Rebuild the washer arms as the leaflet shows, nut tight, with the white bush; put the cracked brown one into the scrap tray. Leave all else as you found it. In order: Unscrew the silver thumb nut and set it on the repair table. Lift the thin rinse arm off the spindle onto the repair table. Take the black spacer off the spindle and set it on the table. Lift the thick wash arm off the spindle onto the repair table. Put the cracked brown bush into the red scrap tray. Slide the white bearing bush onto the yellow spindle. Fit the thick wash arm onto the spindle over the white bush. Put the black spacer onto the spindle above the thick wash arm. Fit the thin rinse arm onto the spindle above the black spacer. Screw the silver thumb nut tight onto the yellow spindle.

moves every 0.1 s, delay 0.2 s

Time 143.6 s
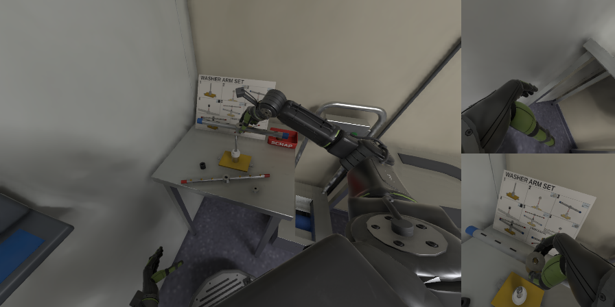C545 R510595386457590508518499598035t514521624i524572626m505571625r490541557l479540552e589575319 L439680285548540578588477458096t515512623i521394624m504394625r487393622l472396602e448621171 E476545

R491491478
R494502486r499501499l500501499
R498505493
R499501497
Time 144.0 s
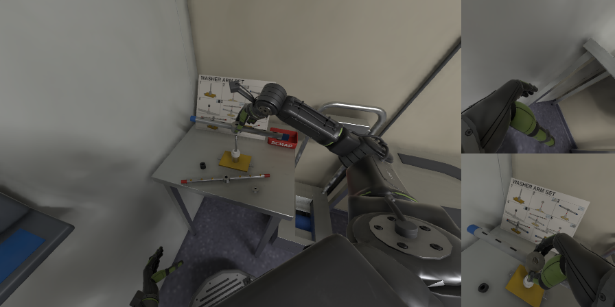C545 R506588376457590509518499598035t515522624i524572626m505571625r490542557l478541551e588574320 L439680285548540578588477458096t515512623i521394624m504394625r487393622l472396602e448621171 E476545

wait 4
R499497499
hold
R499497498
hold
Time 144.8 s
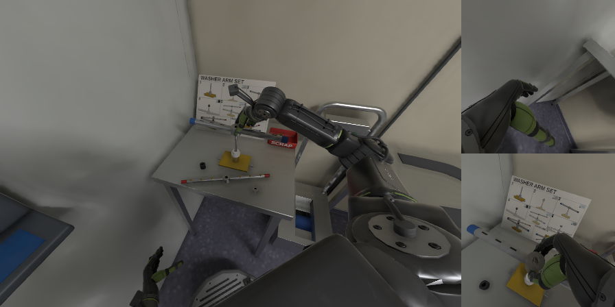C545 R506590375457590508518500598035t515522624i524572626m505571625r490542556l478542551e588574320 L439680285548540578588477458096t515512623i521394624m504394625r487393622l472396602e448621171 E476545

hold
R500502498
R501507498t504534488i497480494r500501500
R501511498
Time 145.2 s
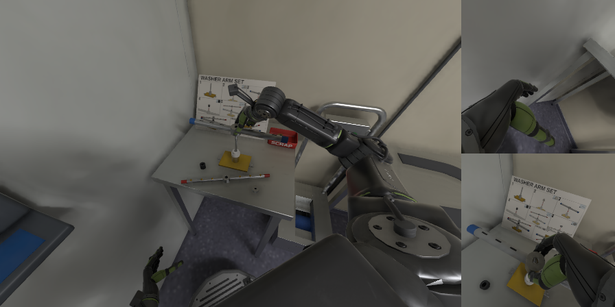C545 R506590375457590508518500598035t515522624i524572626m505571625r490542556l478542550e588574320 L439680285548540578588477458096t515512623i521394624m504394625r487393622l472396602e448621171 E476545

R500512499
R499513499
R499515499
R500518498
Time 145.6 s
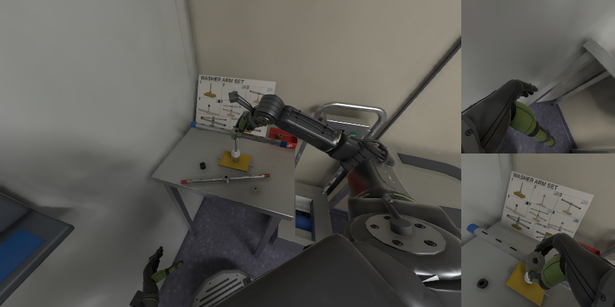C545 R506595375457590508518500598035t515522624i524572626m505571625r490543556l478542550e589576318 L439680285548540578588477458096t515512623i521394624m504394625r487393622l472396602e448621171 E476545

R500523498
R500525499e503506495
R499526499e502506495
R499522498e501506496
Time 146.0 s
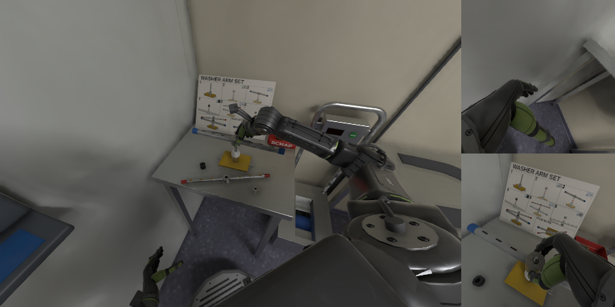C545 R506605375457590508518500598035t515521624i524572626m505571625r490543556l478542550e590579316 L439680285548540578588477458096t515512623i521394624m504394625r487393622l472396602e448621171 E476545

R499518498t503526492i498485496m501488496
R500510499t501509498i499495499m500496499
Rt500499500i500501500m500501500
Rt500497500i500503500m499503500
